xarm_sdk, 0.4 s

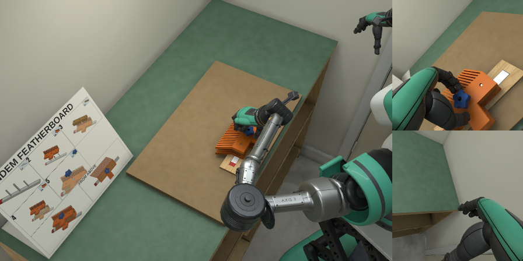R 477 -265 1088, -1 0 -100, 98 -18 -1, 96, tips 15 -12 123, 21 106 124, 4 106 125, -13 107 122, -28 104 102. L 449 243 955, 0 -1 -100, -97 -25 0, 45, tips 15 -17 125, 23 -77 126, 6 -77 125, -10 -40 66, -21 -39 59. Base. Camera -221 853 2109, 52 -32 -79, -52 -85 0
right.set_servo_cartesian([476.7, -265.4, 1087.8, -179.6, -0.1, 79.4])
right.set_gripper_position(850)
right.move_thumb(14.9, -12.0, 123.1)
right.move_index(21.1, 105.7, 124.2)
right.move_middle(3.9, 106.3, 125.3)
right.move_ring(-12.5, 106.7, 121.6)
right.move_little(-28.1, 104.4, 102.2)
left.set_servo_cartesian([449.3, 242.6, 954.9, 179.9, -0.3, -75.6])
left.set_gripper_position(399)
left.move_thumb(15.3, -16.8, 124.8)
left.move_index(23.3, -76.8, 125.7)
left.move_middle(6.0, -76.9, 125.2)
left.move_ring(-9.9, -40.3, 65.7)
left.move_little(-21.5, -39.3, 59.3)
base.move(0.0, 0.0, 0.0)

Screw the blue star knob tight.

right.set_servo_cartesian([477.2, -265.7, 1087.7, -179.6, -0.1, 79.4])
left.set_servo_cartesian([449.7, 241.1, 954.8, 180.1, -0.4, -24.1])
left.move_thumb(15.2, -17.0, 124.8)
left.move_middle(6.0, -77.4, 125.5)
left.move_ring(-10.0, -40.2, 65.1)
left.move_little(-21.4, -39.5, 59.3)
